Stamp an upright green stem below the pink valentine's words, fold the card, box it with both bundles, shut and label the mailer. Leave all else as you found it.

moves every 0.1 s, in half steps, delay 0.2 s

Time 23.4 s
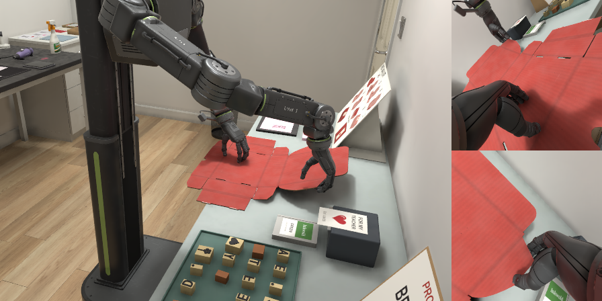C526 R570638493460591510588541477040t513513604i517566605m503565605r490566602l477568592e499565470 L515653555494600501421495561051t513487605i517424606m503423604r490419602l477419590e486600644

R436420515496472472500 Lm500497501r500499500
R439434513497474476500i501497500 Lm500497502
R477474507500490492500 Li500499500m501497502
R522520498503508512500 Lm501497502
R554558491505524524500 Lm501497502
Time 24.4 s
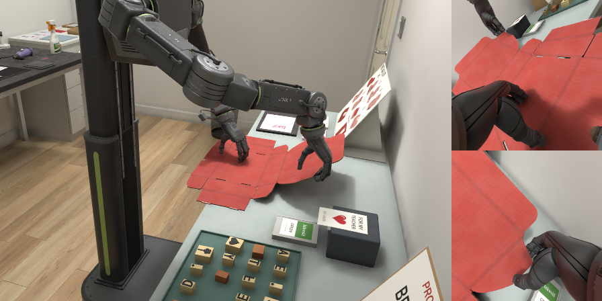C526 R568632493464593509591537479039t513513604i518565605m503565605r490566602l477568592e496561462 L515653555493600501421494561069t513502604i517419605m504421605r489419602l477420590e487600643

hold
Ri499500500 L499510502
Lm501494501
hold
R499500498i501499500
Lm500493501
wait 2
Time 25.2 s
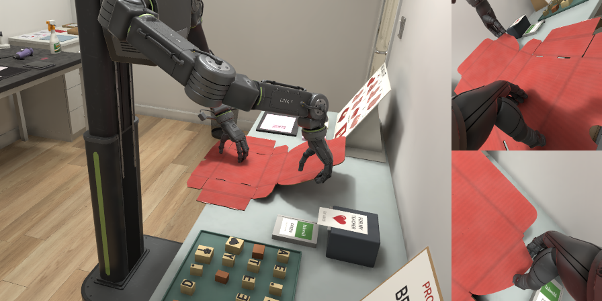C526 R568633493464593509590537478040t513513604i517565605m503565605r490566602l477568592e497562464 L514653555493600501421494561070t513502604i517419605m504420605r489419602l477420590e486599644

L500484500500500500500t500497500i500504500m500500501r500502500l500503501
L502462499499498496500t500495500i500506500m500504500r500504500l500505502
Ri499500500 L503456497492494488500t500495500i500506500m500504499r500504500l500506502
L503466495488492481500t500495500i500506500m500504499r500505500l500505500
L500480494484492475500t500495500i500506500m500505500r500505500l500504500
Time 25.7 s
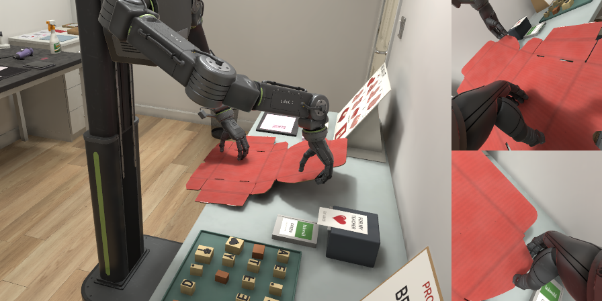C526 R569633493464593509590537478039t513513604i518565605m503565605r490566602l477568592e497562464 L515650555495600501420495560063t513498604i517424605m503422606r490422602l477425592e486599644

L502488491483490472500t500495500i500506500m500505500r500505500l500503500e470506505
Ri501500500 L502492491483490472500t500495500i500505500m500505500r500505500l500504500
L504494491483490470500t500495500i500505500m500505500r500505500l500504500
L504496491483490470500t500495500i500505500m500505500r500505500l500504500
L504496491483490470500t500496500i500505500m500505500r500505500l500504500
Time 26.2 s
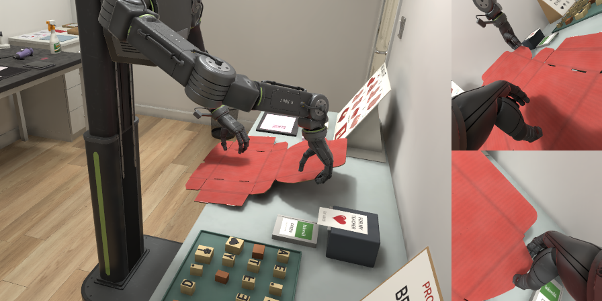C526 R568633493464593509590537478040t513513604i518566605m503565605r490566602l477568592e497562464 L516646553513599490418516554048t513491604i517432605m504429605r490430602l477432592e481600645

L504496491483490470500t500496500i500505500m500505500r500505500l500504500
L504494491483490470500t500496500i500505500m500505500r500505500l500504500
L504496493485490471500t500496500i500504500m500505500r500505500l500504500
L502496491483490472500t500496500i500504500m500505500r500505500l500504500
L504496491483490472500t500496500i500504500m500505500r500505500l500505500e477508484
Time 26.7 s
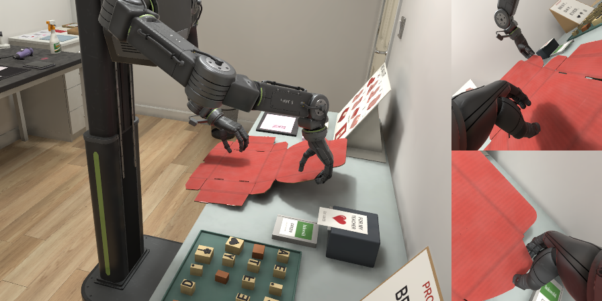C526 R568633493464593509590537478040t513513604i518566605m503565605r490566602l477568592e497562464 L518645551535592481420540545033t513485604i517440605m504437605r490437602l477438592e473602644

L502502491483490472500t500496500i500504500m500505500r500505500l500505500
L502528493489494478500t500495500i500504500m500505500r500506500l500505500
L499558496t500495500i500504500m500505500r500505500l500505500
L498566499t500495500i500504500m500505500r500506500l500506500
L498556501t500495500i500505500m500505500r500506500l500506500
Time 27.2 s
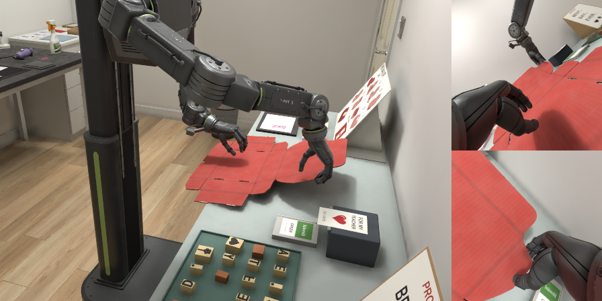C526 R568633493464593509590537478040t513513604i518566605m503565605r490566602l477568592e497562464 L520646549552582475427558535020t513478605i517446605m504445605r490446602l477446592e467603641

L498534501t499495500i500505500m500505500r500506500l500506500
Lt500500501i500505500m500505500r500506500l500506500
Ri499499500 L502512501t499504503i500505500m500505500r500506500
Lt499505503i500505500m500505500
Lt499505503i500506499m500504500
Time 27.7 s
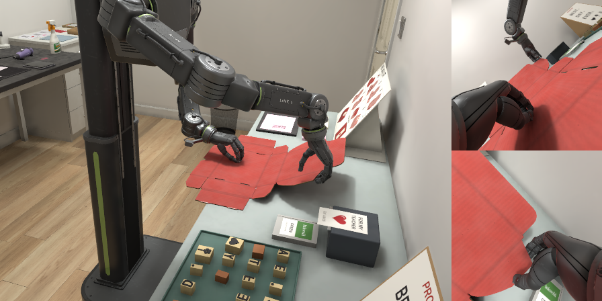C526 R568633493464593509590537478040t513513604i518567605m503565605r490566602l477568592e497562464 L519654549553581474427559535000t513462601i517453606m504453605r490455603l476455592e467605638

Ri500498500 Lt499504503
R488482503498494494500 Li500505499
R467454508497484484500
R443430512495474476500 Lt500501500i499509497m500504498r500504500l500504500
R423422516495468470500i500497499
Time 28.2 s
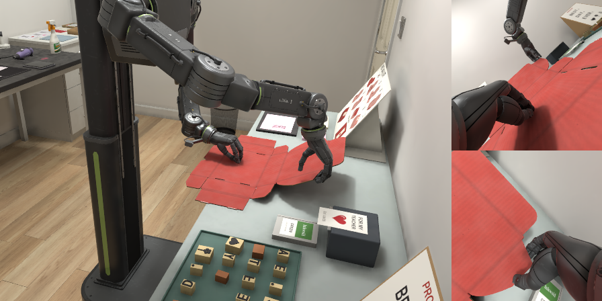C526 R567631493466594508591535479040t513513604i517567606m503565605r490566602l477568592e496562463 L519654549553581474427559535000t513459602i518453607m503456606r490458603l476457592e467605638

R411428517497466468500
R404440520499464467500i501497499
R400454523501464468500i501497500 Lr500501499
R400468523502462472500e409484443
R402484522503460476500e411486453
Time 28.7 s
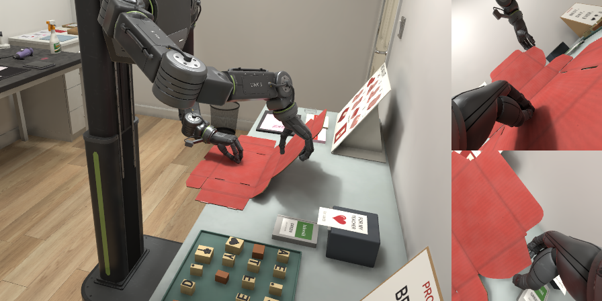C526 R552618496487599500599513500040t513513604i518566605m503565605r490566602l477568592e482557447 L519654549553581474428559535000t513460602i518454606m503457606r489461603l476460592e467605638

R408498521504458478500i500497500e413488459
R416510518506456479500i500497500
R422520517507456481500
R427528515508454483500
R429536514508454485500
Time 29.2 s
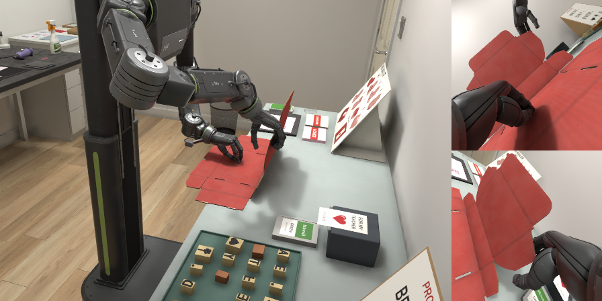C526 R534616499505600501596495528039t513513604i518565605m503565605r490566602l477568592e464555437 L519654549553581474428559535000t513460602i518454606m503457606r489462602l476461592e467605638

R436544517507454488500i500499500
R445552520502454493500
R462550519500452500500
R480540516495452504500i500500501
R495526510493452506500
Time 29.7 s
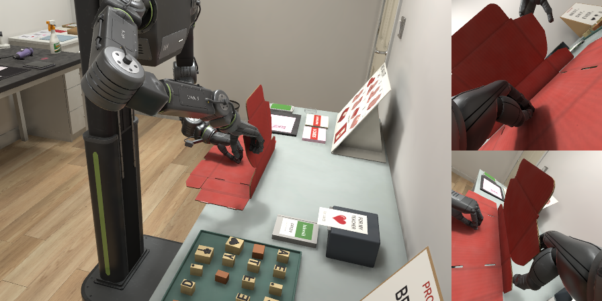C526 R521624502513599508581485557039t513513604i518564605m503565605r490566602l477568592e452554434 L519654549554581475428559535000t513460602i518454606m503456606r489462602l476461592e467605638

R502520508492452507500
R506516505490454507500
R507514502490454507500e592434521
R508514500488454508500i500500499e580450525
R509514502488454508500
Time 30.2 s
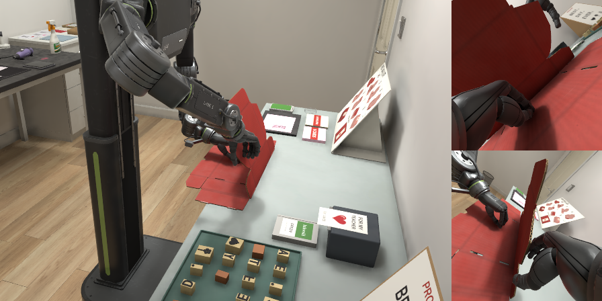C526 R520630505506600507557491582039t513513604i517565606m503565605r490566602l477568592e464547435 L519654549554581475428559535000t513460602i518454606m503457606r489462602l476461592e467605638

R510518505490454507500i501501499
R511522509492456507500
R517532514493464504500
R525542520
R531550522496490501500i501501501
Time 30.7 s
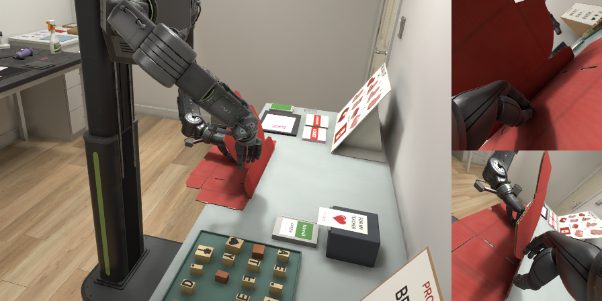C526 R522633505500600500529500596039t513513604i518565605m503565605r490566602l477568592e476544440 L519654549554581475428559535000t513460602i518454606m503457606r489462602l476461592e467605638

R536554523i501502501e545540539
R553542516
R580518502502502499500
R607502494504504499500
R624494495503506497500i500502500
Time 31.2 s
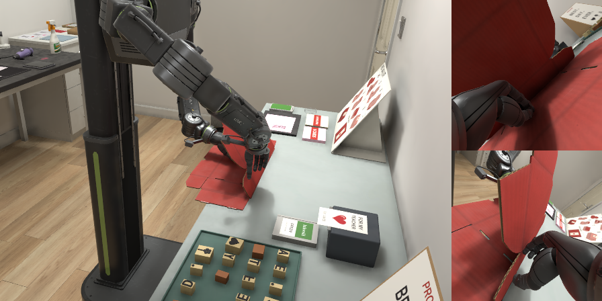C526 R530642508499600498522502598039t513513604i518565605m503565605r490566602l477568592e484551447 L519654549554581475428559535000t513460602i518454606m503457606r489462602l476461592e467605638

R616494489503512497500e541528548
R594498471505522494500i499500500e524520531
R556498442507530494500i499499500
R515502414510538491500
R482502395512542490500i500499500
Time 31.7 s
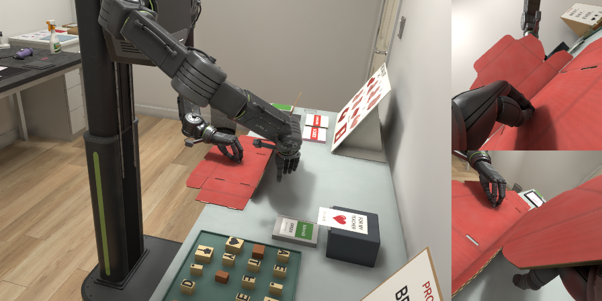C526 R552642505500600502529498596040t513513604i518567605m503565605r490566602l477568592e491559456 L519654549553581474428559535000t513460602i518454606m503457606r489462602l476461592e467605638

R463504388514542490500
R455504390514542490500e406508442
R454506401514542492500
R453510426512544492500
R451516460512544490500
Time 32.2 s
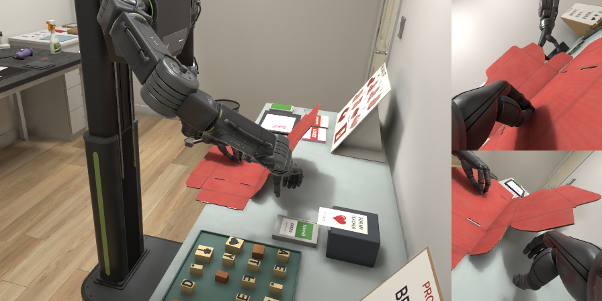C526 R548643485508599510555487583040t513513604i518566605m503565605r490566602l477568592e477561446 L519654549554581475428559535000t513460602i518454606m503457606r489462602l476461592e467605638

R450522492510544491500
R448526515508544491500
R458522521506536492500
R472514517
R486506508501510498500
